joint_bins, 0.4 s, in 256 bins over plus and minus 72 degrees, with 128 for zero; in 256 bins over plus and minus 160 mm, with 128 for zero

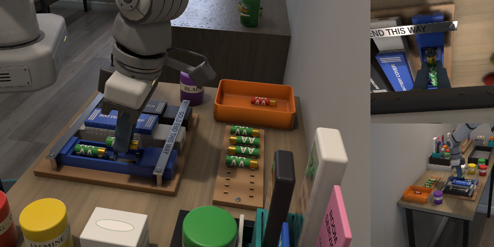R joints 57 40 94 -9 57 -32, 333 -467 59, -21 7 -98, -33 -94 0, 13. Torso joints 451. Camera 350 -929 376, 14 83 -53, 99 -15 2

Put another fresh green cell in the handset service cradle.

128 130 128 128 126 128 0 128
